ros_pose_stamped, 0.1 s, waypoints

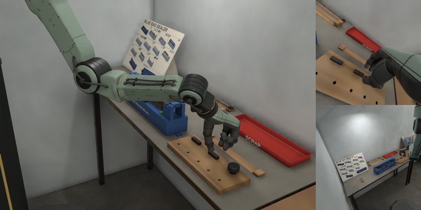R 478 -488 71, 0 1 -100, 99 -13 0, 27, tips 19 33 149, 31 79 150, 8 80 150, -14 49 80. Base. Camera -225 -1154 671, 51 74 -43, 83 -56 2
pose: {position: {x: 0.4778, y: -0.4880, z: 0.0711}, orientation: {x: -0.753, y: -0.658, z: -0.004, w: 0.005}}
gripper: {position: 0.0274}
thumb: {thumb_x: 0.0191, thumb_y: 0.0329, thumb_z: 0.1486}
index: {index_x: 0.0311, index_y: 0.0792, index_z: 0.1497}
middle: {middle_x: 0.0078, middle_y: 0.0797, middle_z: 0.1496}
ring: {ring_x: -0.0136, ring_y: 0.0485, ring_z: 0.0800}
base: {forward: 0.0000, left: 0.0000, turn_left: 0.000}

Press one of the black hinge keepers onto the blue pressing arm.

pose: {position: {x: 0.4779, y: -0.4902, z: 0.0700}, orientation: {x: -0.753, y: -0.658, z: -0.002, w: 0.001}}
gripper: {position: 0.0278}
thumb: {thumb_x: 0.0191, thumb_y: 0.0326, thumb_z: 0.1486}
index: {index_x: 0.0311, index_y: 0.0793, index_z: 0.1497}
middle: {middle_x: 0.0078, middle_y: 0.0800, middle_z: 0.1493}
